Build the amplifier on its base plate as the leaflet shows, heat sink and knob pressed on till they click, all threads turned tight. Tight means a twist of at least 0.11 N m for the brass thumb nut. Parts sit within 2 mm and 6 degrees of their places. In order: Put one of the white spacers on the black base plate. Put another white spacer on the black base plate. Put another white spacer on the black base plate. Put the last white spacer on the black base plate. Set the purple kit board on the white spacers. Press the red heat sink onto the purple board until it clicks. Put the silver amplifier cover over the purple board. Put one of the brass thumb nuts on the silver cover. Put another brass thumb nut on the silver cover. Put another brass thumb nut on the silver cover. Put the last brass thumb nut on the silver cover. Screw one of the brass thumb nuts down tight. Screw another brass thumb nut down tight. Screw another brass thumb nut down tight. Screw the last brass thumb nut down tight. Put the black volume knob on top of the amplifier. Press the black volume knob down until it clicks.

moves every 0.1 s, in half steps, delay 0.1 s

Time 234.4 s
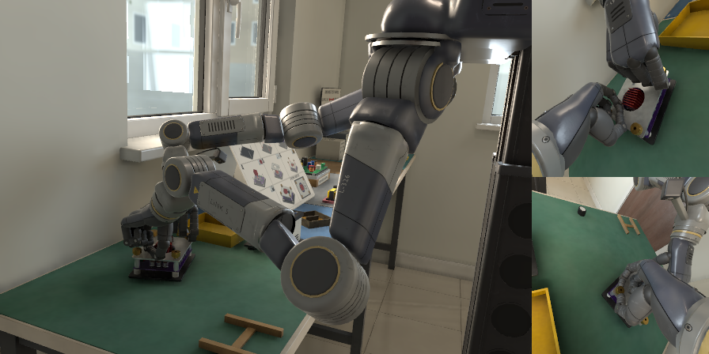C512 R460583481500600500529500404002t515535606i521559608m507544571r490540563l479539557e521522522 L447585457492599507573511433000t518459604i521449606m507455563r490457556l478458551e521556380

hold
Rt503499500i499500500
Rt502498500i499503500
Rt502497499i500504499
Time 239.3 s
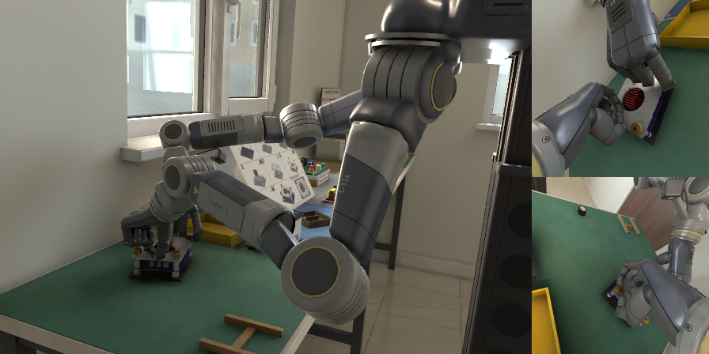C512 R460583481500600500529500404005t509532606i527561608m507544571r490540563l479539557e521522522 L447585457492599507573511433000t518459604i521449606m507455563r490457556l478458551e521556380

Rt505509498i495491497
Rt506507498i495493497
Rt506505498
hold
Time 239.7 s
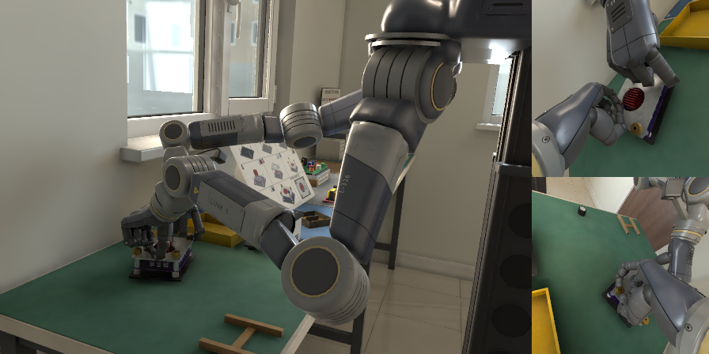C512 R460583481500600500529500404000t510537606i526557608m507544571r490540563l479539557e521522522 L447585457492599507573511433000t518459604i521449606m507455563r490457556l478458551e521556380

Rt506505498i496494497
Rt507505497i496494496
Rt507505497i496494496
Rt507506496i497494496
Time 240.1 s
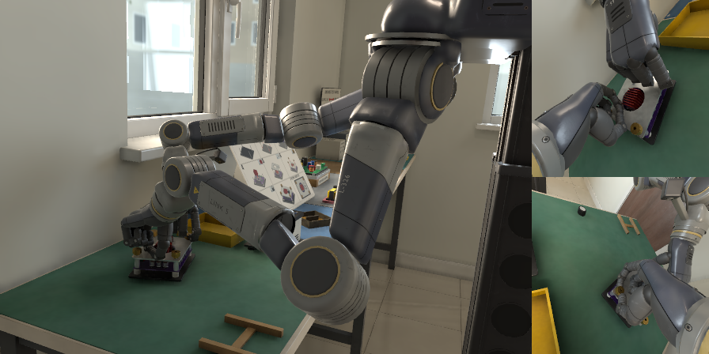C512 R460583481500600500529500404001t513535606i523558608m507544571r490540563l479539557e521522522 L447585457492599507573511433000t518459604i521449606m507455563r490457556l478458551e521556380

Rt506507496i497493496
Rt506507497
Rt503499500i499500500
Rt502498500i500503500
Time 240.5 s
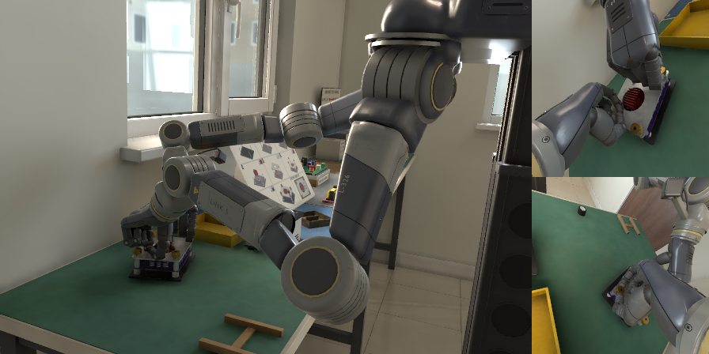C512 R460583481500600500529500404002t518534606i518559608m507544571r490540563l479539557e521522522 L447585457492599507573511433000t518459604i521449606m507455563r490457556l478458551e521556380

Rt501497500i499505500
Rt499498499i500503499
Rt495499500i504501500
Rt491501500i509498500
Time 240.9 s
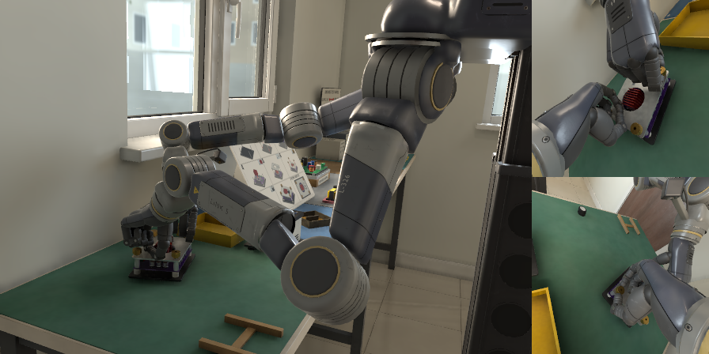C512 R460583481500600500529500404008t518531606i518564608m507544571r490540563l479539557e521522522 L447585457492599507573511433000t518459604i521449606m507455563r490457556l478458551e521556380

Rt489502500i510496500
Rt492503500i506496500
Rt499505499i501494499
Rt504508498i496492497
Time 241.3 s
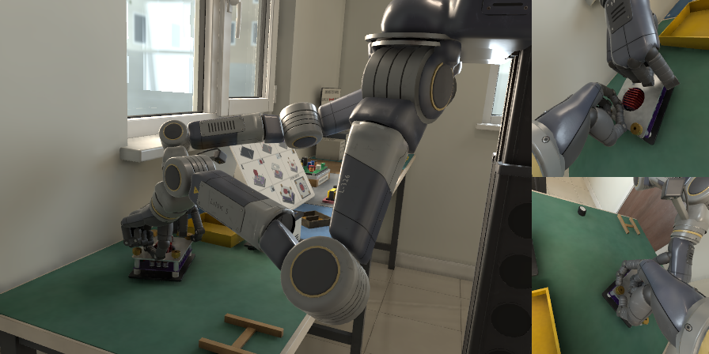C512 R460583481500600500529500404003t507534606i528560608m507544571r490540563l479539557e521522522 L447585457492599507573511433000t518459604i521449606m507455563r490457556l478458551e521556380

Rt506509498i495491497
Rt506505499i496494497
Ri496494497
Rt506504498i495494496
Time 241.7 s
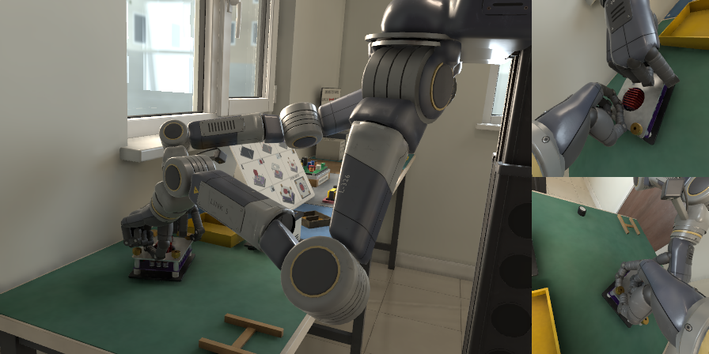C512 R460583481500600500529500404000t510537606i527557608m507544571r490540563l479539557e521522522 L447585457492599507573511433000t518459604i521449606m507455563r490457556l478458551e521556380

Rt507504497
Rt507505497i496494496
Rt507506497i496494496
Rt507507496
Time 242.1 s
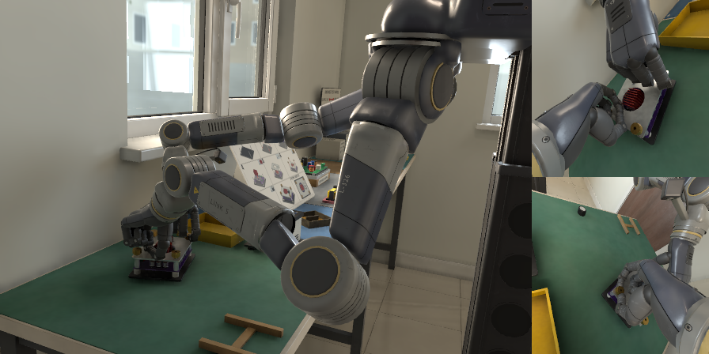C512 R460583481500600500529500404001t514535606i522559608m507544571r490540563l479539557e521522522 L447585457492599507573511433000t518459604i521449606m507455563r490457556l478458551e520556380

hold
Rt505507496
Rt502499500i499501500
Rt502497500i499504500
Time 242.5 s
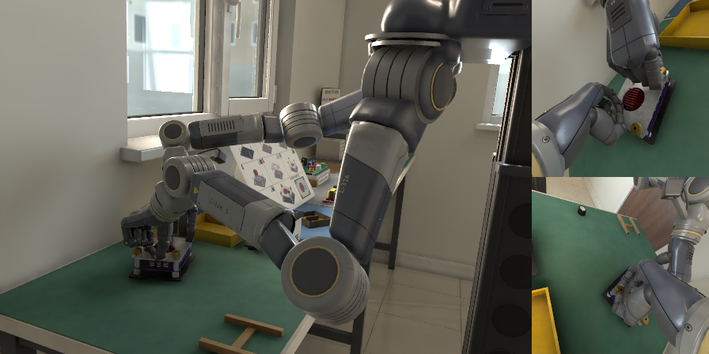C512 R460583481500600500529500404002t518534606i519559608m507544571r490540563l479539557e521522522 L447585457492599507573511433000t518459604i521449606m507455563r490457556l478458551e521556380

Rt501497500i499504500
Rt497498499i502503499
Rt492500500i507500500
Rt489502500i510497500
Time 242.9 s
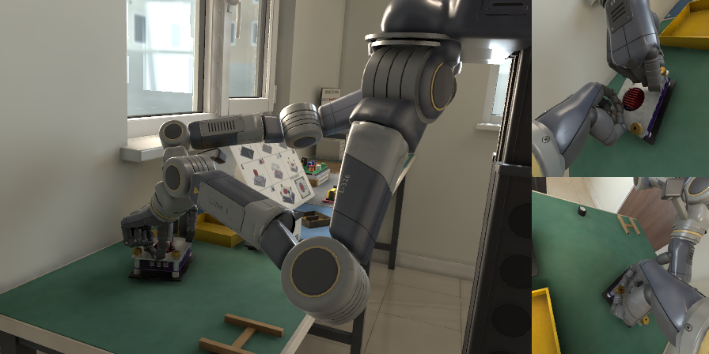C512 R460583481500600500529500404008t517531605i519564608m507544571r490540563l479539557e521522522 L447585457492599507573511432000t518459604i521449606m507455563r490457556l478458551e521556380

Rt491503500i509496500
Rt496504500i503495499
Rt502507499i498493498
Rt506509498i495491497
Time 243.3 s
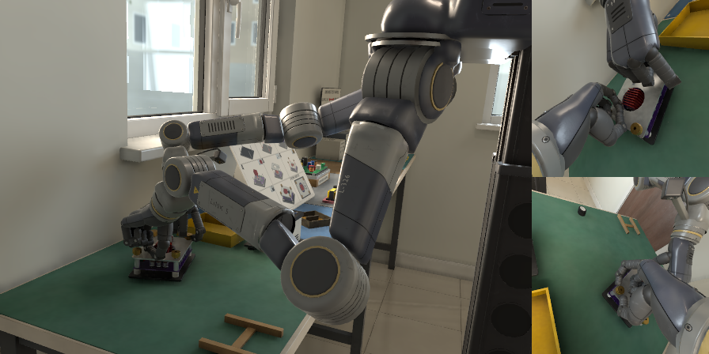C512 R460583481500600500529500404002t508535606i528559608m507544571r490540563l479539557e521522522 L447585457492599507573511433000t518459604i521449606m507455563r490457556l478458551e521556380

Rt506506498i495493497
Rt506505498
hold
Rt506505497i496494496
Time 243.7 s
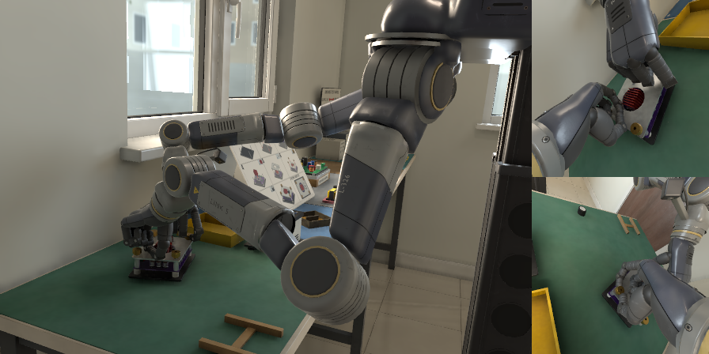C512 R460583481500600500529500404000t510537606i525558608m507544571r490540563l479539557e521522522 L447585457492599507573511433000t518459604i521449606m507455563r490457556l478458551e521556380

Rt507505497i496494496
Rt508505497i496494496
Ri497493496
Rt506507496
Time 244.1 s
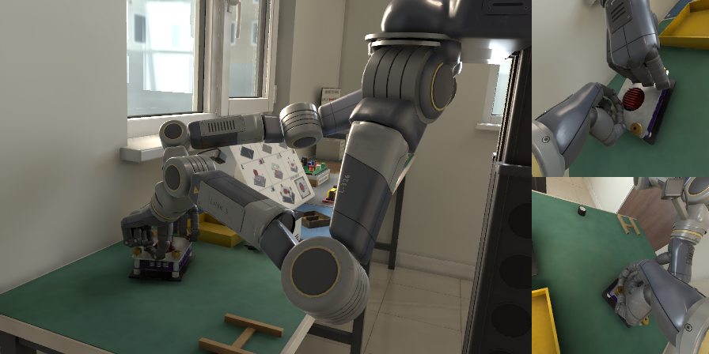C512 R460583481500600500529500404002t515535606i521559608m507544571r490540563l479539557e521522522 L447585457492599507573511433000t518459604i521449606m507455563r490457556l478458551e521556380

Rt505507496
Rt503499500i499500500
Rt503498500i499503500
Rt502497500i499505500
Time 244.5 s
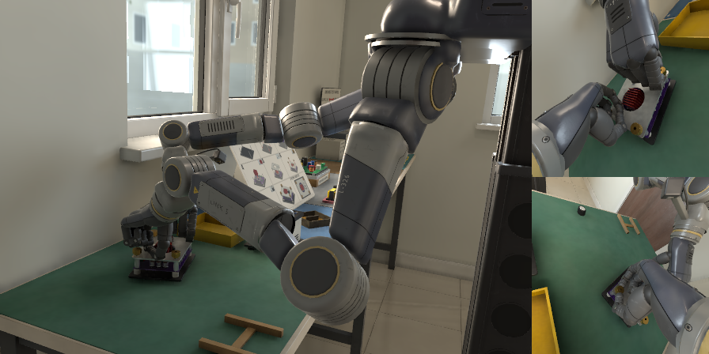C512 R460583481500600500529500404004t518533606i518560608m507544571r490540563l479539557e521522522 L447585457492599507573511432000t518459604i521449606m507455563r490457556l478458551e521556380

Rt499498499i500503499
Rt494499499i505501499
Rt490501500i509498500
Rt490502500i510496500
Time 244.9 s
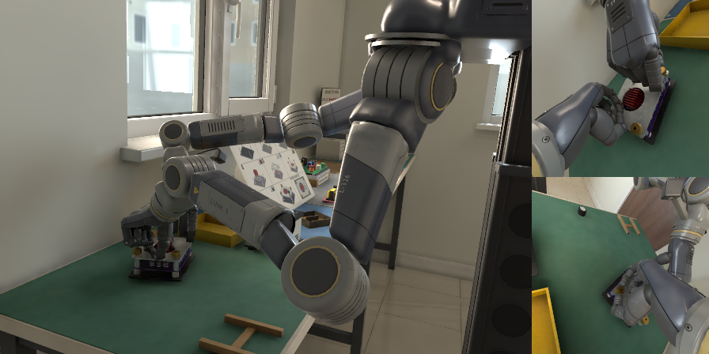C512 R460583481500600500529500404008t515531605i521564608m507544571r490540563l479539557e521522522 L447585457492599507573511433000t518459604i521449606m507455563r490457556l478458551e521556380

Rt494503500i506495500
Rt500506499i500494498
Rt504509498i495492497
Rt505509498i494492497
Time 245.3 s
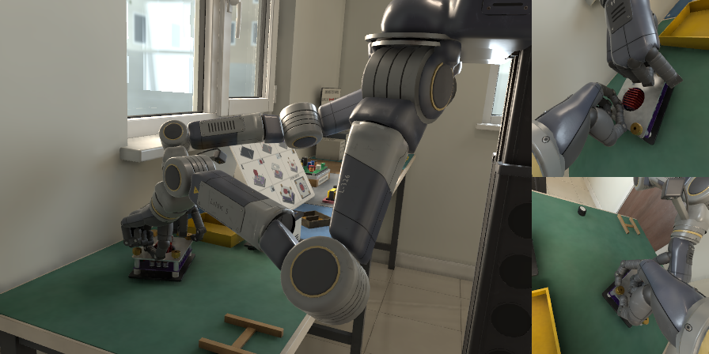C512 R460583481500600500529500404001t508535605i529558607m507544571r490540563l479539557e521522522 L447585457492599507573511433000t518459604i521449606m507455563r490457556l478458551e521556380

Rt506505499
Rt506505498i496493497
Rt506505497i496493496
Rt506505497
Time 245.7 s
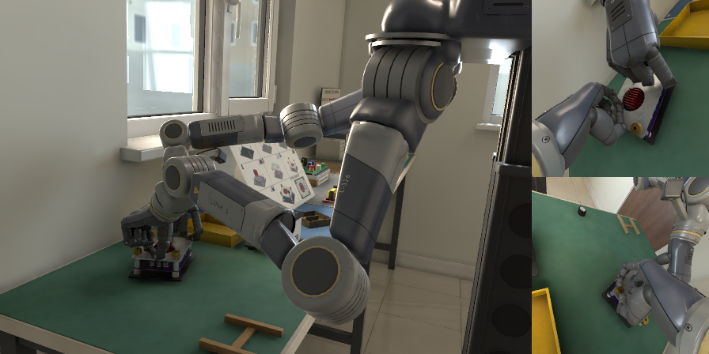C512 R460583481500600500529500404000t511536606i525558608m507544571r490540563l479539557e521522522 L447585457492599507573511433000t518459604i521449606m507455563r490457556l478458551e520556380

Rt507506497i496493496
Rt507506496i496493496
Rt507507496
Rt506507496
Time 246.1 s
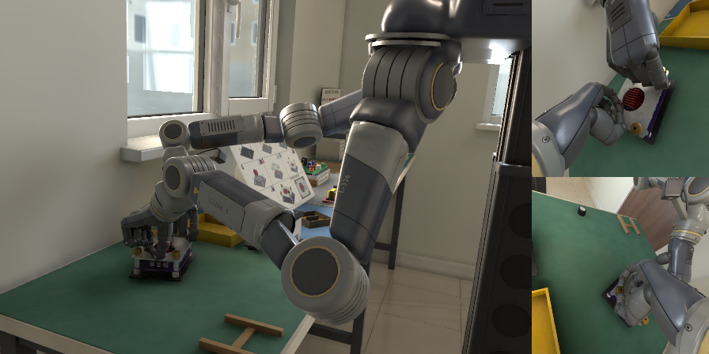C512 R460583481500600500529500404002t515534606i520559608m507544571r490540563l479539557e521522522 L447585457492599507573511433000t518459604i521449606m507455563r490457556l478458551e520556380

hold
Rt502499500i500502500
Rt502497500i499505500
Rt500497499
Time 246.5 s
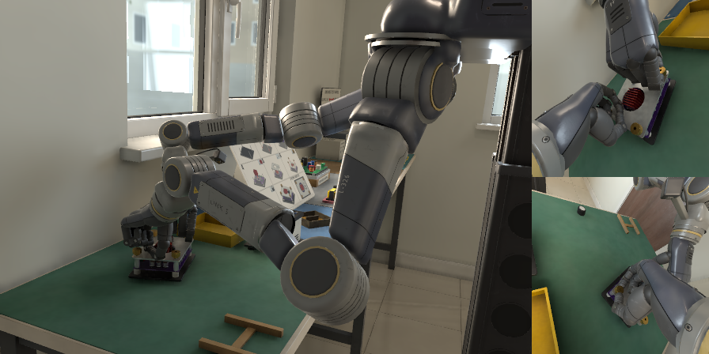C512 R460583481500600500529500404004t518533606i518561608m507544571r490540563l479539557e521522522 L447585457492599507573511432000t518459604i521449606m507455563r490457556l478458551e521556380

Rt496499499i503502499
Rt491501500i508499500
Rt489502501i510497500
Rt492503500i507496500
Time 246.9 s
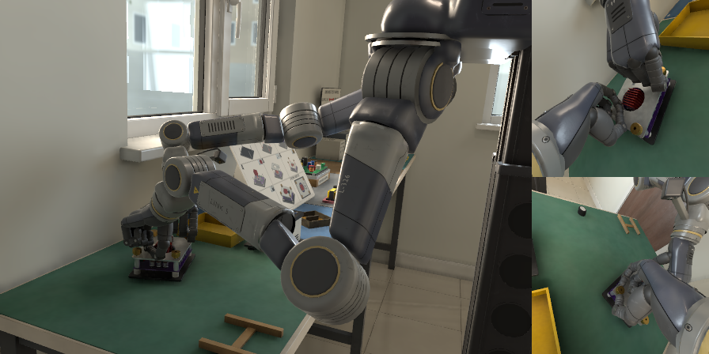C512 R460583481500600500529500404007t514532605i522564608m507544571r490540563l479539557e521522522 L447585457492599507573511432000t518459604i521449606m507455563r490457556l478458551e521556380

Rt498504500i502495499
Rt503507498i497492497
Rt506509498i495491497
Rt506506498
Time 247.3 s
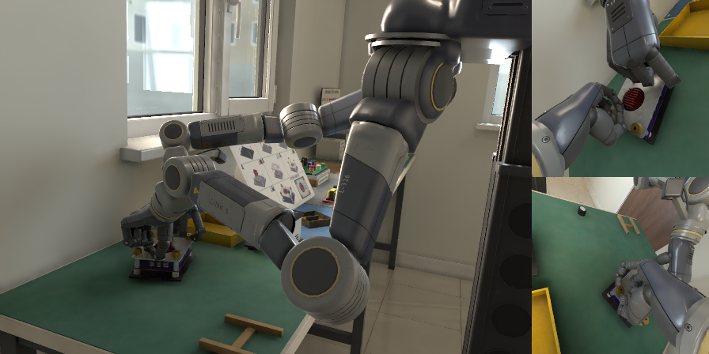C512 R460583481500600500529500404000t509537605i527557607m507544571r490540563l479539557e521522522 L447585457492599507573511433000t518459604i521449606m507455563r490457556l478458551e521556380

hold
Rt506505497i495493496
Rt507505497i495494496
Rt507505497i495494496
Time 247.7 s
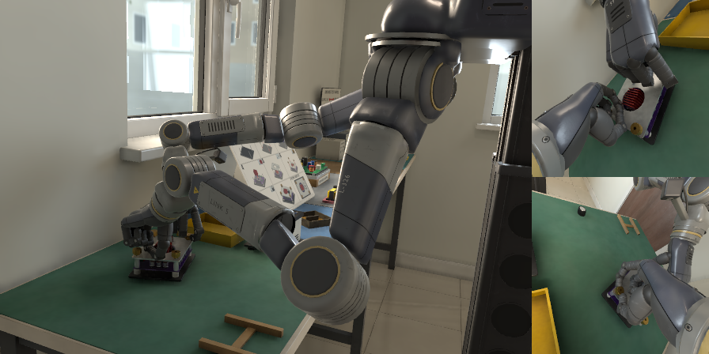C512 R460583481500600500529500404000t511536606i525558609m507544571r490540563l479539557e521522522 L447585457492599507573511433000t518459604i521449606m507455563r490457556l478458551e520556380

Rt507506496
Rt507507496i497493496
R502502502t506507496
Rt506507496
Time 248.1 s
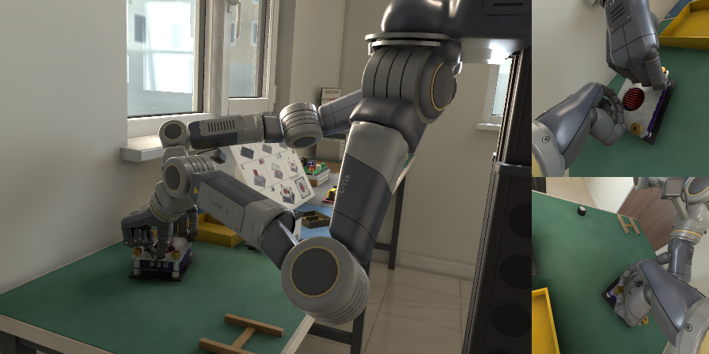C512 R460583481500600500529500404002t516534606i519559608m507544571r490540563l479539557e521522522 L447585457492599507573511432000t518459604i521449606m507455563r490457556l478458551e521556380

Rt503499500i500501500
Rt502498500i499504500
Rt501497500i499504500
Rt499498499i502503499
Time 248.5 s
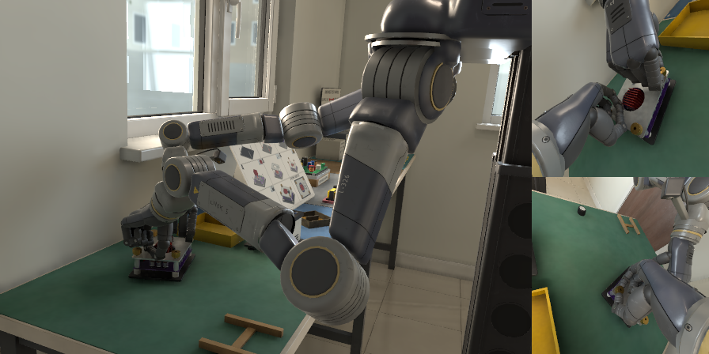C512 R460583481500600500529500404005t519533606i518562608m507544571r490540563l479539557e521522522 L447585457492599507573511432000t518459604i521449606m507455563r490457556l478458551e521556380

Rt494500499i506500499
Rt490501500i510498500
Rt490502500i509496500
Rt495503500i504495500
